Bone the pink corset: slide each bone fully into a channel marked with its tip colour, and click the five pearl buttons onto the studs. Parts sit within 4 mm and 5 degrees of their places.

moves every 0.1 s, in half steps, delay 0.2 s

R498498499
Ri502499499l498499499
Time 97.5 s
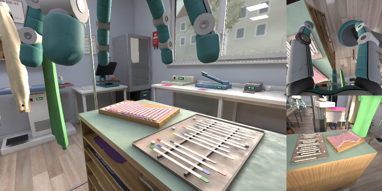C512 R490497291500600500411500546158t500410647i585472647m553573647r447573647l415472647e412371307

Ri510497495l490497495
R499500502i519494489l481494489
Ri518494489l482494489
Ri516495489l484495489
Ri512496491l488496491
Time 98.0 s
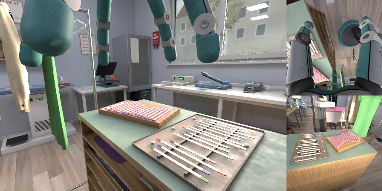C512 R490497291500600500411500546158t500410647i601467638m553573647r447573647l399467638e412371307

hold
hold
R497498503
R487498519500508500500t500504500m498497500r502497500
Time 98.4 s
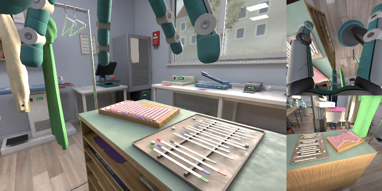C512 R490497291500600500411500546158t500410647i613463629m553573647r447573647l387463629e412371307

R473498539500516500500t500507500m496494500r504494500
R462498560500524500500t500510500m494492500r506492500
R451498576500530500500t500510500m494492500r506492500
R446498587500534500500t500509500m494492500r506492500
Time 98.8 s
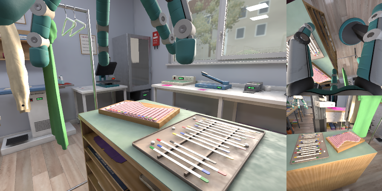C512 R486497298500600500416500555149t500417647i613463629m549567647r451567647l387463629e408369309

R443498591500536500500t500507500m494491500r506491500
R444498589500536500500t500505500m494491500r506491500
R444498589502536501500t500505500m494491500r506491500
R446500589502534501500t500506500m493491500r506491500
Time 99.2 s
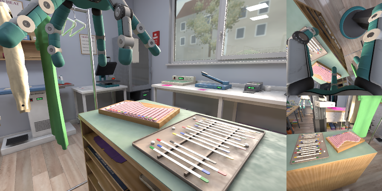C512 R474496317500600499433501575125t500428647i613463629m541556647r459556647l387463629e398366314

R446500589502534501500t500507500m493491500r507491500
R446498589502536501500t500508500m493491500r507491500
R446498589502536501500t500508500m493491500r507491500
R444500589502536501500t500508500m493491500r507491500
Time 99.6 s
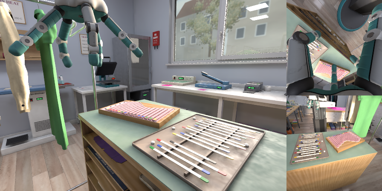C512 R463496336501600499455501589102t500436647i613463629m533546647r467546647l387463629e390365316

R446498589502536501500t500508500m493491500r507491500
R446498589502536501500t500509500m493490500r507490500
R448498590504536501500t500510500m493490500r507490500
R448498590503536503500t500510500m493490500r507490500
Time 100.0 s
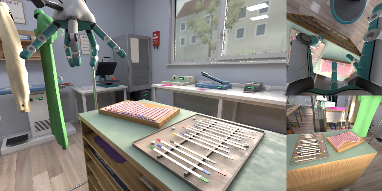C512 R451496355501600499480501598078t500446647i613463629m525535647r475535647l387463629e386365317

R447498592501536502500t500511500m493490500r507490500
R445500591502536501500t500511499m493490499r507490499
R446500589502536501500t500511499m493490499r507490499
R448498590502536501500t500511500m493490500r507491500
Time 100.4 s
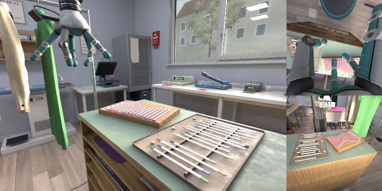C512 R439496375501600499507501600050t500459647i613463629m517523647r483523647l387463629e387365320

R448498590501534502500t500511500m497496500r503496500
R449498586503534503500t500511500m497496500r503496500
R453498579504532501500t500511500r502497500
R463498563502524501500t500509500m499499500r501499500
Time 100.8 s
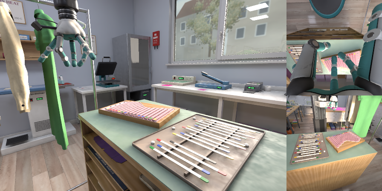C512 R427496394500600499533501595028t500473647i613463629m511516647r488516647l387463629e389366328

R476498543502516501500t500505497i499501501m495494497r505494497l501500501
R489500520501510502500t500501500i500501500m499499500r501499500l500501500
R498498506t500502501i500500499l500501500
Rt500505498i499500501m498497498r502497498l501500501
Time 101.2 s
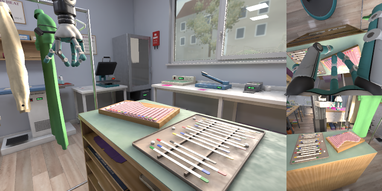C512 R421496404500600499545500589016t500482645i612464630m508512646r492512646l387463629e389367333

Rt500500501i501499499m501501500r499501500l498499498
Rt500501500m501500500r500500499
Rm502502501r498502501
R502498494t500501500m501501501r499501501
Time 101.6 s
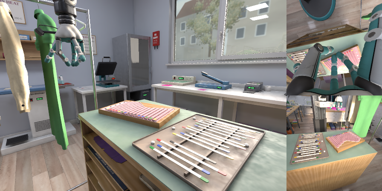C512 R421496404500600500546500589015t500483646i613463629m509512646r491512646l388464630e389367333

hold
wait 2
R501500496
R501510496e500510500
R501522496e498524499
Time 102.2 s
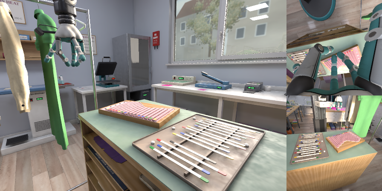C512 R421496404500600500546500589017t500484646i613463629m510513647r490513647l388464630e389367333

R501534498e499538498
R501542498e500544500
R501552498e502546507
R501552498e502544507
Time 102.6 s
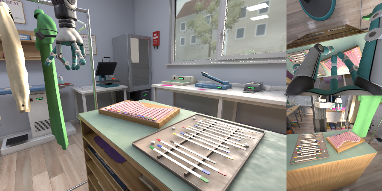C512 R421502404500600500545500589017t500484646i613463629m510513647r490513647l388464630e389374333

R501546498e501542502
R501540496e499542498
R501540496e499542498
R501540496e500542500
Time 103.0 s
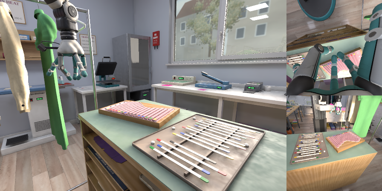C512 R421513404500600500545500589017t500484646i613463629m510513647r490513647l388464630e390384334

R502538499e499540498
R502538499e499542498
R501542498e500544500
R501542496e498542499
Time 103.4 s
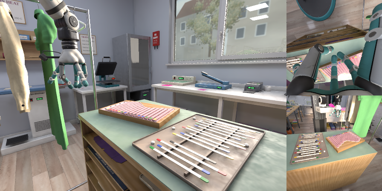C512 R422522404500600500545500589017t500484646i613463629m510513647r490513647l388464630e390393334

R501540496e498542499
R501540498e498542499
R501540498e498542499
R501538498e499542498
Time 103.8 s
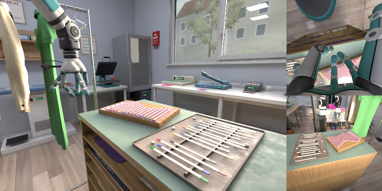C512 R422531404500600500545500589017t500484646i613463629m510513647r490513647l388464630e390402334

R501532498e496540493
R501522498e496532493
hold
hold
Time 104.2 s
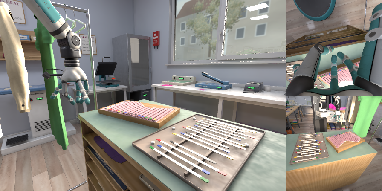C512 R421539404500600500545500589017t500484646i613463629m510513647r490513647l388464630e389410333

R501500496
hold
hold
hold
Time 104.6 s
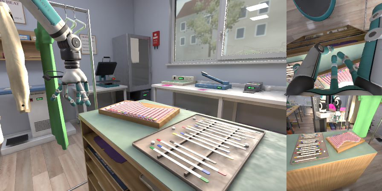C512 R422539404500600500545500589017t500484646i613463629m510513647r490513647l388464630e389410333

B502495495
B506485487
B510473477
B513462468
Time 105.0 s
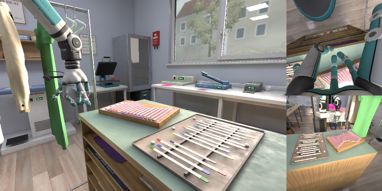C512 R425539402500600500547500588017t500484646i613463629m510513647r490513647l388464630e393410332

B516452460
B518445453
B520441448
B520438446
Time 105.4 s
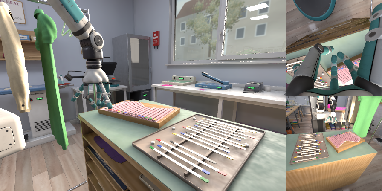C512 R457539392500600500557500582017t500484646i613463629m510513647r490513647l388464630e416410327

B520438446
B519440448
B518445452
B517451458
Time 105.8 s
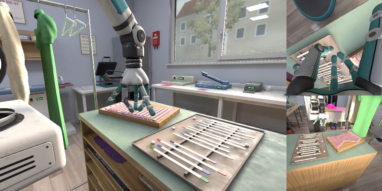C512 R498539373500600500569500572017t500484646i613463629m510513647r490513647l388464630e447410314

B514461466
B510471475
B506483484
hold
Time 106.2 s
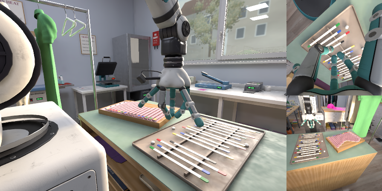C512 R523539356499600500576500565017t500484646i613463629m510513647r490513647l388464630e466410304

hold
hold
hold
hold
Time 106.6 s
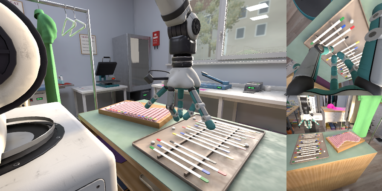C512 R525539355500600500577500564017t500484646i613463629m510513647r490513647l388464630e468410303

hold
hold
hold
R500516500498500499500
R501534502499500498500
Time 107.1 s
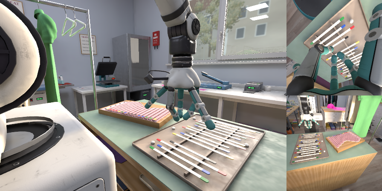C512 R525539355500600500577500564017t500484646i613463629m510513647r490513647l388464630e468410303

R500552506497498495500
R500558506495498495500
R500550506
R501532502499500498500
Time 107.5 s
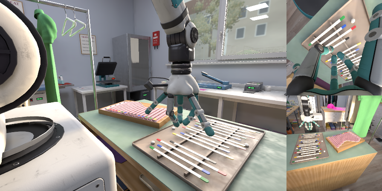C512 R525548356502600498576500565017t500484646i613463629m510513647r490513647l388464630e473413309

R500516500
R499508498
hold
hold
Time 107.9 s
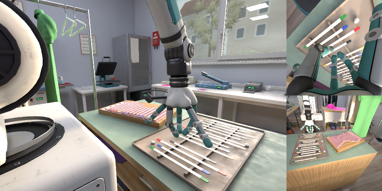C512 R525554357503600496576500565017t500484646i613463629m510513647r490513647l388464630e476415312

hold
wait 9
R490512481
R481526462
R471538443
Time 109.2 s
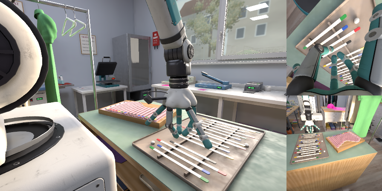C512 R525555356503600496576500565017t500484646i613463629m510513647r490513647l388464630e476415312

R467544436
R474548450
R485544471
R491530485498500499500
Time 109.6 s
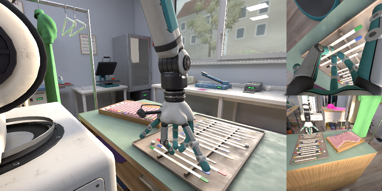C512 R519565345503600497576500565017t500484646i613463629m510513647r490513647l388464630e478415312

R494514492
R495504495
hold
hold
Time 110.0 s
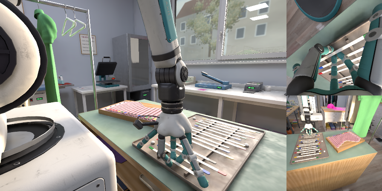C512 R517569343503600496576500565017t500484646i613463629m510513647r490513647l388464630e480416314

Rt500501500m499499500r501498500
Rt500504500m497496500r503496500
Rr503496500
R499500498t500504501m497496500r503495500
Rt500501500m499498499r501499499
Rt500502498i498501502m498498498r502498498l501500500
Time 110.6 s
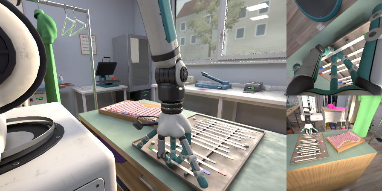C512 R517569343503600496576500565011t500487647i613463629m508511647r492511647l388464630e480416314

Ri496502504l502500502
Ri495502505m499498499r501498499l502501502
hold
hold
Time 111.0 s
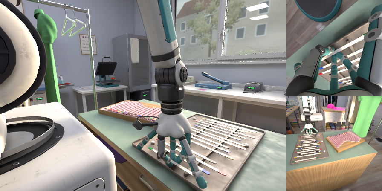C512 R517569343503600496576500565010t500487646i610465632m507510647r493510647l391464633e480416314

R501494498i499500500l501500500
R499474498
R496452501500498500500
R481446516500488500500
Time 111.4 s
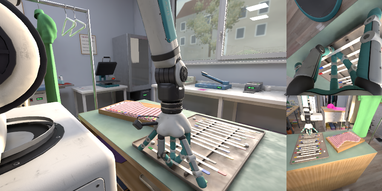C512 R517567343503600496576500565010t500487646i606466635m508510647r493510647l394465635e479415313

R467452531500476500500
R457470545500468500500
R452488550502464501500
R452498551501462502500
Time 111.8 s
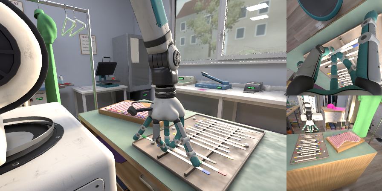C512 R511558349505600496566500575010t500487646i604466637m508510647r492510647l396466637e470412308

R452500551501462502500
R450500551501462502500
R450500551500462500500
R450498551500462500500
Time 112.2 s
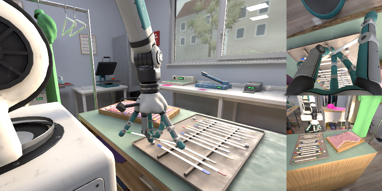C512 R501558361505600498542500591010t500487646i604466637m508510647r493510647l396466637e467412312

R450498551501462502500
R450498549501464502500
R452498550501464502500
R450498551501462502500
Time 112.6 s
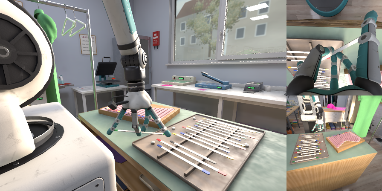C512 R490558372505600499516500599010t500487646i604466637m508510647r493510647l396466637e464413317

R452498551501462502500
R450500551500462500500
R450500551500462500500
R450498551501462502500
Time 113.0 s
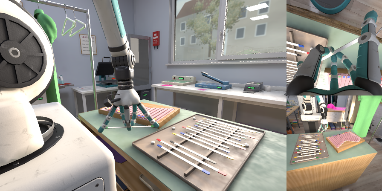C512 R479558383505600500488501599010t500487646i604466637m508510647r493510647l396466637e461415322

R452498551501462502500
R452498550501462502500
R450498551500462500500
R450498551500464500500
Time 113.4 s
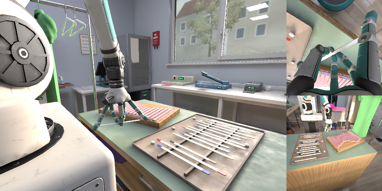C512 R469558395504600501460500592010t500487646i604466637m508510647r493510647l396466637e457418329

R450498551501464502500
R452498550501462502500
R452500550499462502500
R452506550500464500500
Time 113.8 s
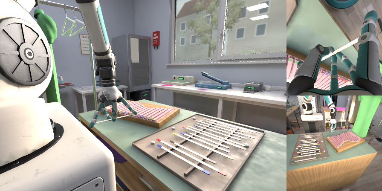C512 R458558406503600502437500577010t500487646i604466637m508510647r493510647l396466637e453421335

R455512544500466500500
R467510533502472501500
R478506521501482502500
R487504511501490502500
